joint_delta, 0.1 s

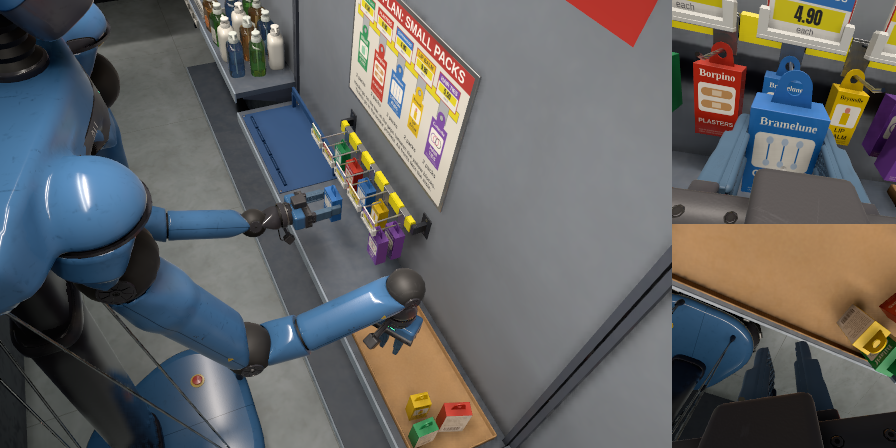R joints 5 18 93 0 -111 -41, 537 -255 950, 0 0 -100, 59 -81 0, 22. L joints -7 -11 89 31 14 -30, 571 187 956, 100 1 0, 1 -100 1, 56. Torso joints 760. Base. Camera 177 -697 1988, 28 59 -76, 93 -38 4

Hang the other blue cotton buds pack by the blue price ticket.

R553518469496510530500 L500500500501500499496 B500500500
